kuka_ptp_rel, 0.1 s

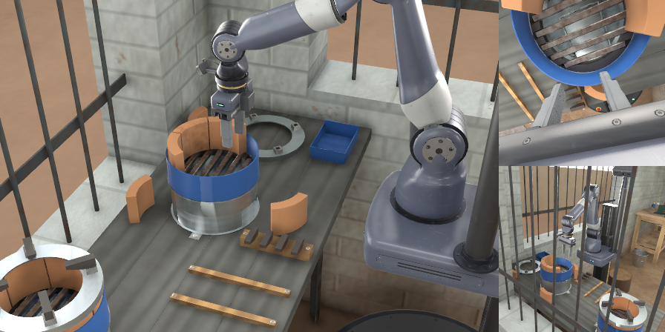R joints -10 26 87 0 66 14, 486 76 239, 1 0 -100, -6 -100 0, 50. Torso joints 487. Base. Camera -24 1280 1073, 30 -76 -57, -93 -35 -2

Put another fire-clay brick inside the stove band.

PTP_REL {A1 -0.35, A2 -1.97, A3 5.84, A4 -0.27, A5 -3.98, A6 -9.04}
